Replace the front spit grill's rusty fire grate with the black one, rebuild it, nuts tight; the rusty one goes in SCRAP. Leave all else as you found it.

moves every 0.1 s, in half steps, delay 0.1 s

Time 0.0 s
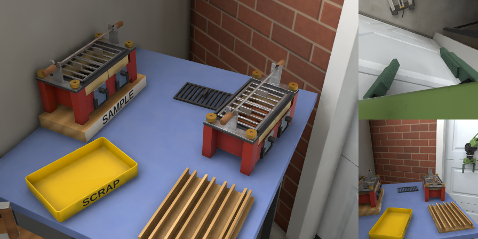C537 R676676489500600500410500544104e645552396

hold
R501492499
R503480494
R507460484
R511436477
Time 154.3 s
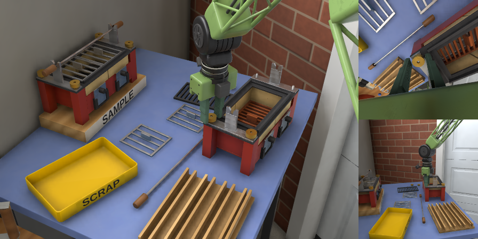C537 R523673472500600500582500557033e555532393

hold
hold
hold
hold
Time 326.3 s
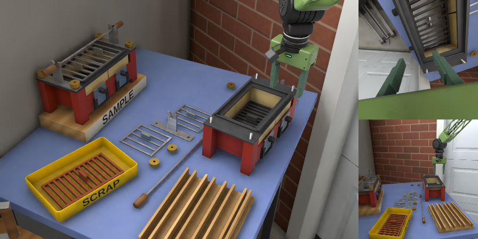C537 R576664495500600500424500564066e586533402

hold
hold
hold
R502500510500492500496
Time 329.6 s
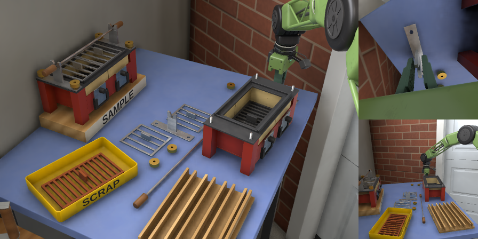C537 R583697545500600499443500418018e589586441

R500500500501500501482
hold
hold
hold
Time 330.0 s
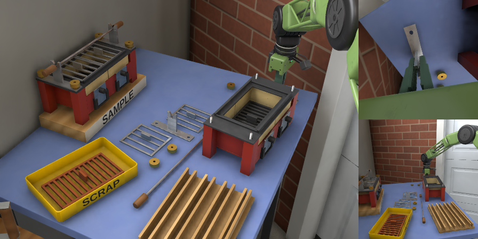C537 R583697545500600500443500418006e590585441

hold
hold
hold
hold
R499486501
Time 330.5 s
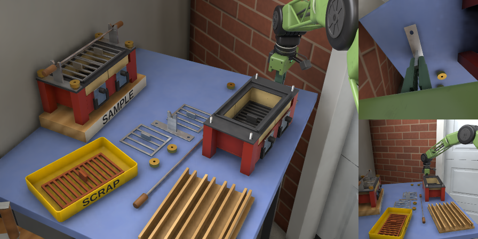C537 R583697545500600500443500418005e590585441

R500468500
R497438494
R495416487
R488404469
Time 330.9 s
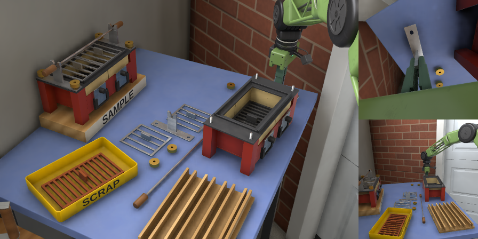C537 R583693545500600500443500418005e590582439

R482406455
R476410441
R473422433
R470442424
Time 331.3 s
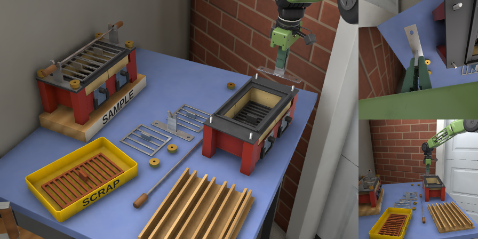C537 R579670536500600500443500418005e588564428

R470462424
R476482441
R485496464
R492502485
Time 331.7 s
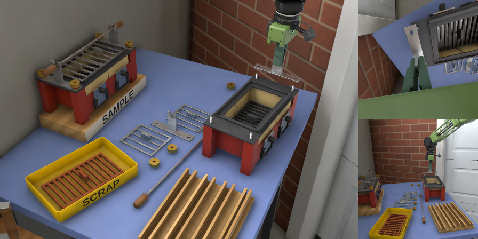C537 R573661520500600501443500418005e585549416

R497500494
hold
hold
hold
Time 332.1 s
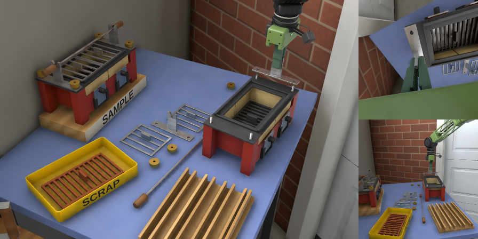C537 R572661518500600500443500418005e584547415

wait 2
R501506501
R503514500
R501520499499500499500
R500522500
R499524501
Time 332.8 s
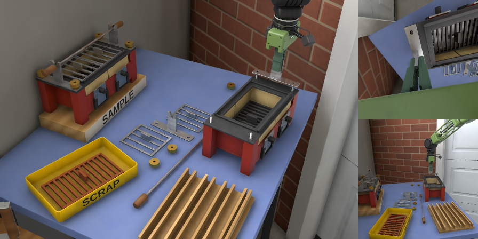C537 R573664518500600500443500418005e584549416

R500520500
R500510497
hold
hold
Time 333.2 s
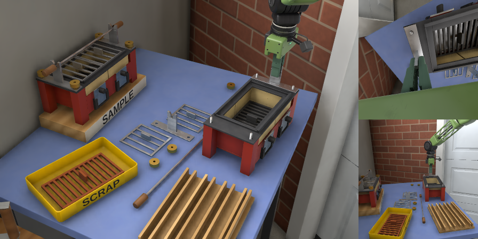C537 R572668518500600500443500418005e584550417

hold
R500500500500500500510
R500500500500500500509
hold
hold
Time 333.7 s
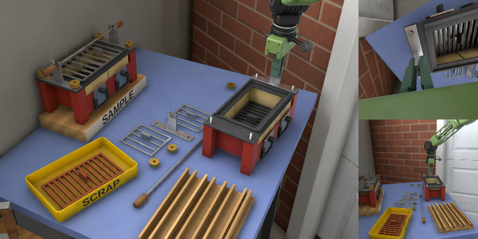C537 R572668518500600500443500418010e584550417

hold
hold
R500488500
R500472500
R500454500
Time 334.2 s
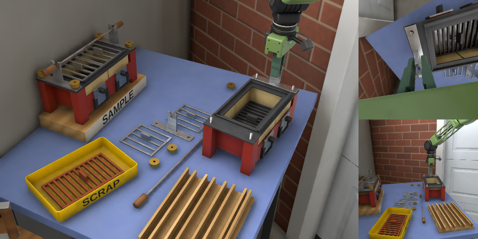C537 R572667518500600500443500418015e584550417

R497444500
R482438496
R460444490
R432472482
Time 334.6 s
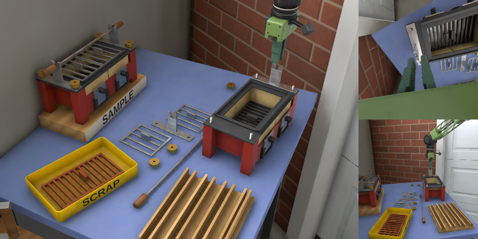C537 R570654518500600500443500418015e583545413

R412504477
R403524474
R407534473
R409538474
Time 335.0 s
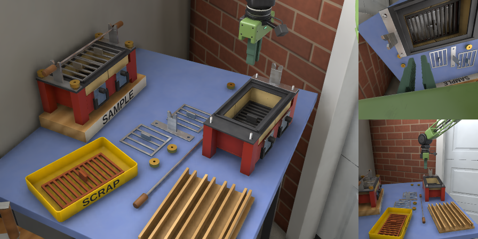C537 R553655513500600500443500418015e574544410

R409540477
R407540476
R407542476500500500503
R409540474
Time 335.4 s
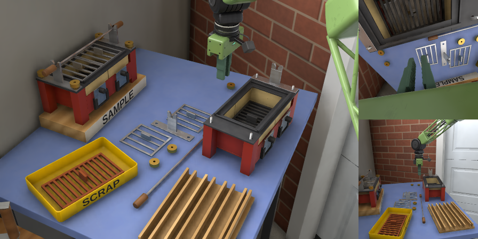C537 R530664507501600499443500418015e562546410

R410540476
R410540476
R410542476
R420544480
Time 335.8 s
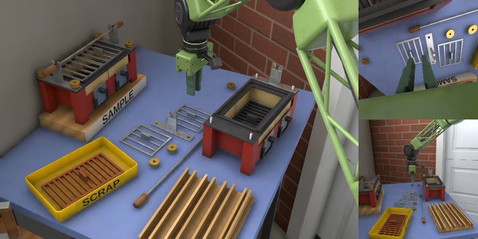C537 R510674501501600500443500418018e549551409

R434546482
R460540490
R482528496
R496514499
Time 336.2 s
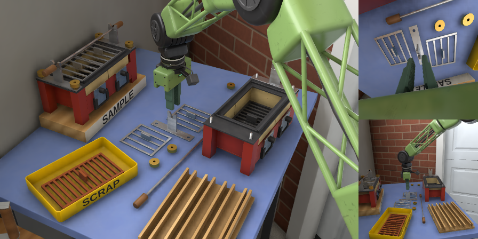C537 R498682498501600500443500418018e540557410

hold
hold
hold
hold
R500514500
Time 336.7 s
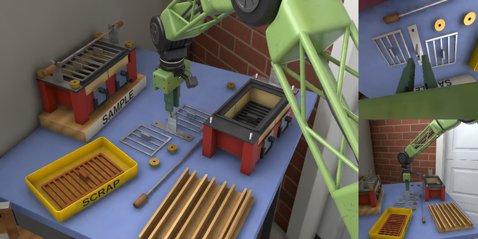C537 R498684498500600500443500418018e539558411

R500530500500498500500
R500548500
R500554500
R500546500
